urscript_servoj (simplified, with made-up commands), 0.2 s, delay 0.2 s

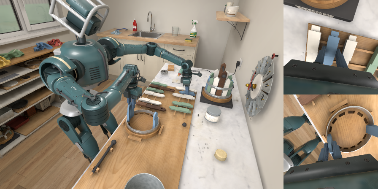R joints 86 26 -85 121 89 -95 18, 331 -49 981, 0 0 -100, 97 -23 0, 15. L joints 85 49 -97 67 88 -70 19, 591 373 897, 17 0 -98, 0 -100 0, 31. Torso joints 405. Base. Camera 637 -705 1501, -30 80 -53, 93 36 2
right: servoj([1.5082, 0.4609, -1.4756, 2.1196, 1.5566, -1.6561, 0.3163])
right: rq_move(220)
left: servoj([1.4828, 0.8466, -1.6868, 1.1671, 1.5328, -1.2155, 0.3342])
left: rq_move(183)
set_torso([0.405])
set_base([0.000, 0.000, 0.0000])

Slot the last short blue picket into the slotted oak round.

right: servoj([1.5285, 0.4591, -1.4533, 2.1191, 1.5880, -1.6738, 0.3198])
right: rq_move(199)
left: servoj([1.5030, 0.8533, -1.6796, 1.1832, 1.5315, -1.2412, 0.3508])
left: rq_move(207)
